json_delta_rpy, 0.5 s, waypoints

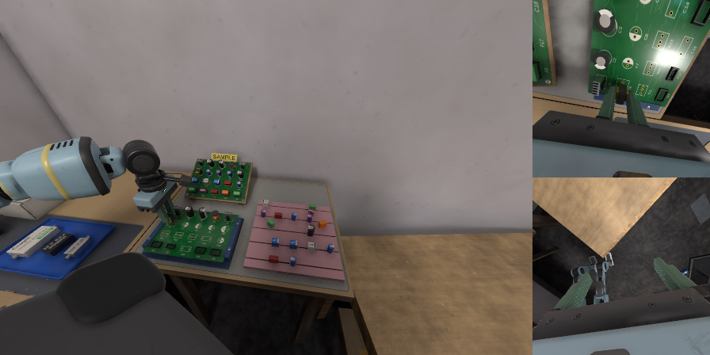R 341 -363 218, 0 0 -100, 0 -100 0, 110. L 355 506 48, -1 1 -100, -91 -41 0, 20. Base. Head 32 36. Camera 197 46 471, 69 43 -59, 53 -85 0

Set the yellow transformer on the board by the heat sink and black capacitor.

{"right": {"position": {"x": -0.1, "y": -0.1, "z": 0.0}}, "left": {"position": {"x": 0.6, "y": -2.5, "z": -5.7}, "rotation": {"roll": 0.0, "pitch": -0.1, "yaw": 0.0}, "grip": 0.09}, "base": {"forward": -0.2, "left": -0.1, "turn_left": 0.0}, "head": {"pan": -0.1, "tilt": 0.0}}
